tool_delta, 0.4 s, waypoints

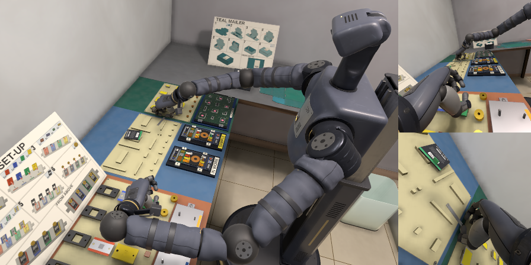R -89 790 1028, 2 96 27, -99 -2 12, 7, tips 18 31 107, 18 63 108, 6 44 74, -10 40 66, -21 39 59. L -61 722 526, 46 78 43, 20 38 -90, 5, tips 17 -33 106, 18 -62 108, 6 -43 75, -10 -40 66, -21 -39 59. Base. Camera 790, 7 65 76, 99 -10 0

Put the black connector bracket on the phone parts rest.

R527463460500504507494t501503498i501496498m500500499r500500499l501500500 L500500500500500500501t500500500i500500500m500500500r500500500l500500500 B500500500
